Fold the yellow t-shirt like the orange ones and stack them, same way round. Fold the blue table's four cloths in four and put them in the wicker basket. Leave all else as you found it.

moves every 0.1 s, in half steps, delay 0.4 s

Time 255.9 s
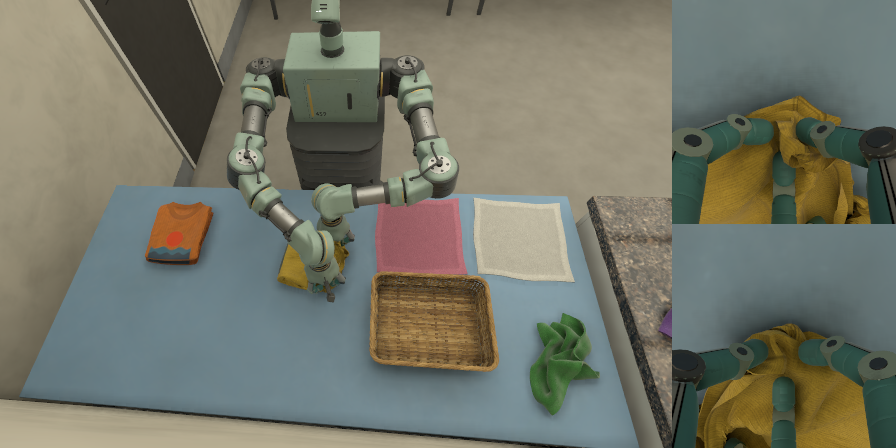C560 R471750343500600501403500523022t500480645i516509644m484509644e426677397 L479750376499600500599501487015t500517644i513492642m487492643e548682387

hold
Rt500499501i501501501 Li501499501
Li501499501m499499501
Rm499501500
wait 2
R501496502498500505500i501500500 L501496504500500506500t500501500i501500500m499500500
R505494502498500511500t500498500i503501500m498501500 L505494502500500513500t500504501i504498501m497498501
R509490501499500520500t500495500i505503501m496503501 L509492501502498523500t500507501i506497501m494497501
R511490502501500525500t500495500i505503501m495503501 L511490500502498527500t500508501i506496501m494497501
R513492501500498523500t500496500 L511494500503498525500t500505500
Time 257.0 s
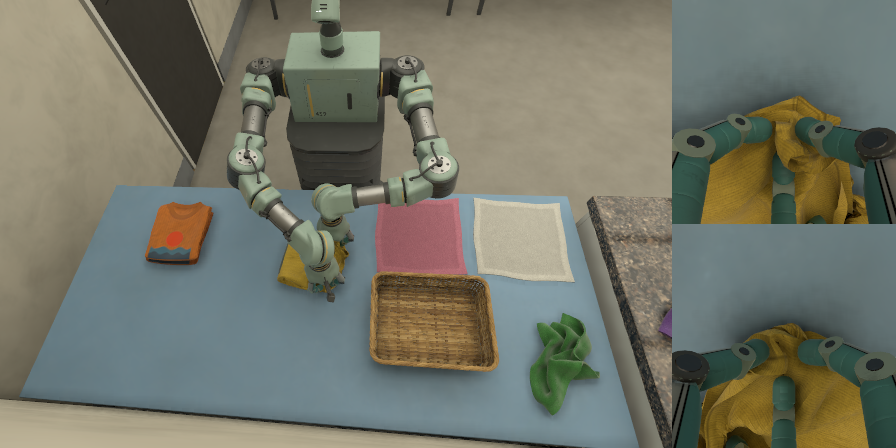C560 R471750343500600501403500523026t500479646i518510646m482510646e426677397 L479750375499600500599501487021t500518646i516490646m484490646e548682387

R511496500501498519500 L509496501501500519500
R509500501500500513500 L504502500i501500500
R505504502500500506500 L503504501
R503508503 L501506502
